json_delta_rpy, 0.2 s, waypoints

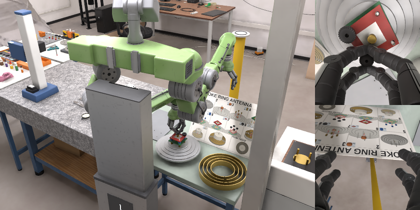R 590 -214 344, 0 0 -100, 0 100 0, 100, tips 18 -58 146, 18 58 147, -18 58 147, -18 -58 147. L 349 -38 124, 0 0 -100, -75 66 0, 0, tips 19 5 145, 18 -5 146, -18 -4 145, -18 3 144. Base. Camera -971 -641 1139, 76 41 -50, 47 -88 -2

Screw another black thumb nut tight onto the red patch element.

{"right": {"position": {"x": -0.2, "y": 0.0, "z": 0.2}, "rotation": {"roll": 0.0, "pitch": -0.1, "yaw": 0.0}, "grip": 0.80, "thumb": {"thumb_x": 0.0, "thumb_y": -0.2, "thumb_z": 0.7}, "index": {"index_x": 0.0, "index_y": 0.4, "index_z": -0.1}, "middle": {"middle_x": 0.0, "middle_y": 0.4, "middle_z": -0.1}, "ring": {"ring_x": 0.0, "ring_y": 0.3, "ring_z": -0.1}}, "left": {"position": {"x": -0.3, "y": -0.3, "z": 0.4}, "rotation": {"roll": 0.0, "pitch": 0.1, "yaw": -30.0}, "thumb": {"thumb_x": -0.1, "thumb_y": -20.3, "thumb_z": -12.2}, "index": {"index_x": 0.0, "index_y": 32.0, "index_z": -21.6}, "middle": {"middle_x": 0.0, "middle_y": 29.3, "middle_z": -19.4}, "ring": {"ring_x": 0.0, "ring_y": -28.9, "ring_z": -19.0}}, "base": {"forward": 0.0, "left": -0.2, "turn_left": 0.0}}
